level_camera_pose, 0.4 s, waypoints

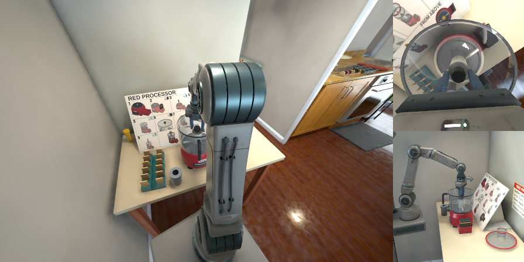R 4 444 536, -1 100 1, 96 1 -27, 46. Base. Camera 684, 0 66 75, 100 0 0
R501611384499600501596501473046 B500500500

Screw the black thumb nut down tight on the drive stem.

R501612384499600501596501473026
